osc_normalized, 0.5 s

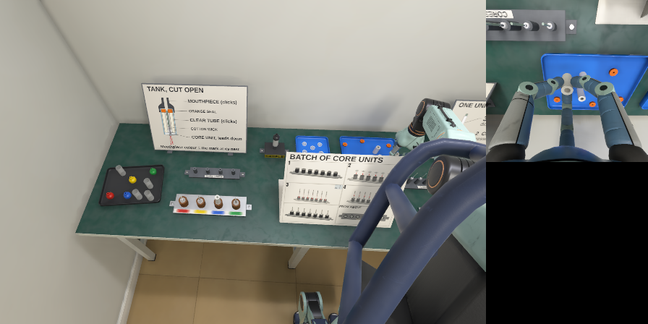R 606 -194 91, -1 0 -100, 50 87 0, 14, tips 0 -14 146, 13 8 147, -13 8 147. Base. Camera -34 390 996, 54 4 -84, 5 -100 -2

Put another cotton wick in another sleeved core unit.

[0.094, 0.622, 0.382, 0.000, 0.000, 0.000, 1.00, 0.000, 0.000, 0.000, 0.000, 0.000, 0.000, 0.000, 0.000, 0.000, 0.000, 0.000, 0.000]
